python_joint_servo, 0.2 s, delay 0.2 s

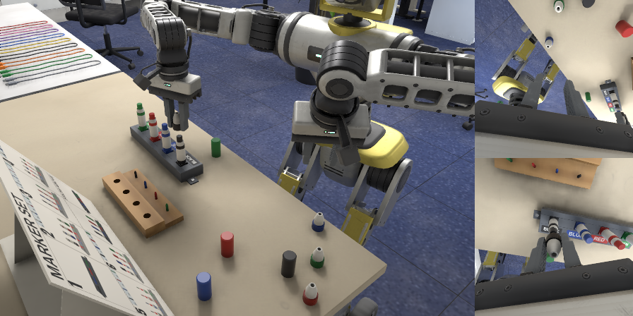R joints 103 65 -93 125 -80 94 -134, 349 -243 144, 0 0 -100, 25 -97 0, 25. L joints 115 45 -100 110 -49 88 99, 334 122 210, -31 -22 -92, 58 -82 0, 35. Torso joints 343. Base. Camera 854 387 601, -62 -54 -57, -66 75 1
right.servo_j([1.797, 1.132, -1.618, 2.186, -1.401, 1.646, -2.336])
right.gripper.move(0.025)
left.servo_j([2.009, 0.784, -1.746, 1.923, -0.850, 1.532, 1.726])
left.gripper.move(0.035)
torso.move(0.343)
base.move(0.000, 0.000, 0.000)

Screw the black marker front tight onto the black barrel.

right.servo_j([1.788, 1.132, -1.622, 2.188, -1.411, 1.640, -2.334])
right.gripper.move(0.016)
